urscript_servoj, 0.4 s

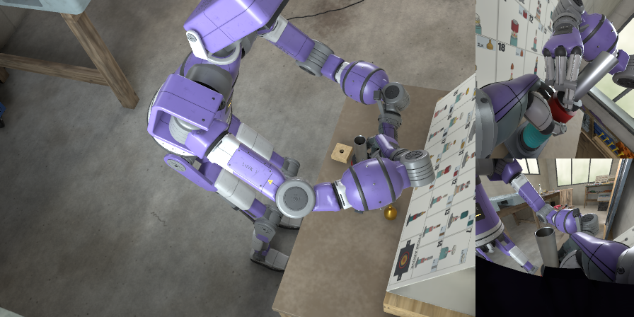R joints 87 18 -59 61 108 -107 -45, 437 -52 185, -63 -12 -77, -21 98 1, 32, tips 15 14 124, 15 79 125, 7 44 74, -10 40 66. L joints 48 16 -27 83 95 -69 0, 436 -49 137, -59 -73 -34, -78 63 -1, 54, tips 16 -13 124, 24 -82 125, 6 -81 126, -10 -43 55. Torso joints 432. Base. Camera 709 -817 1527, -38 42 -82, 91 35 -23
servoj([1.5215, 0.3204, -1.0286, 1.0573, 1.8880, -1.8596, -0.7848]) # right
rq_move(169) # right
set_thumb([0.015, 0.014, 0.124]) # right
set_index([0.015, 0.079, 0.125]) # right
set_middle([0.007, 0.044, 0.074]) # right
set_ring([-0.010, 0.040, 0.066]) # right
servoj([0.8360, 0.2839, -0.4682, 1.4463, 1.6507, -1.2126, 0.0032]) # left
rq_move(112) # left
set_thumb([0.016, -0.013, 0.124]) # left
set_index([0.024, -0.082, 0.125]) # left
set_middle([0.006, -0.081, 0.126]) # left
set_ring([-0.010, -0.043, 0.055]) # left
set_torso([0.432])
set_base([0.000, 0.000, 0.0000])

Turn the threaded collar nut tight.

servoj([1.4496, 0.4256, -0.9662, 1.2094, 1.8942, -1.7161, -0.6285]) # right
rq_move(213) # right
set_thumb([0.016, 0.029, 0.122]) # right
set_index([0.017, 0.064, 0.124]) # right
set_middle([0.007, 0.044, 0.071]) # right
set_ring([-0.010, 0.040, 0.063]) # right
servoj([0.8356, 0.2839, -0.4683, 1.4474, 1.6505, -1.2121, 0.0052]) # left
rq_move(152) # left
set_thumb([0.018, -0.037, 0.120]) # left
set_index([0.023, -0.070, 0.124]) # left
set_middle([0.006, -0.071, 0.124]) # left
